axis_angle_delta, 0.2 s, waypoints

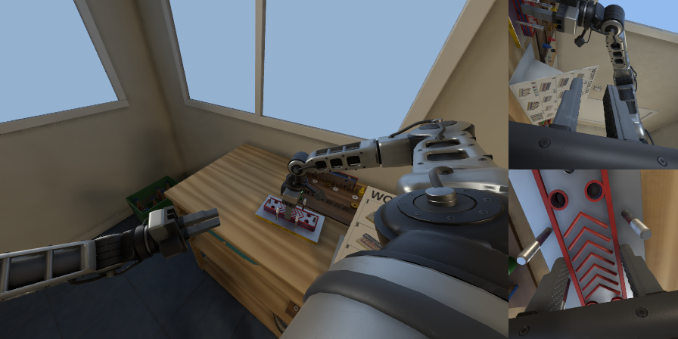R 331 -445 830, 0 0 -100, -32 95 0, 57. L 360 -157 999, -31 -95 1, 0 1 100, 25. Base. Camera 105 -58 1328, 60 -54 -59, -67 -75 0

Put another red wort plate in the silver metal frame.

right position: 0.0 0.0 -0.2; rotation: 0.56 0.42 0.71 0.2; gripper: 4.7
left position: 0.0 0.0 0.0
base: 0.0 0.0 0.0
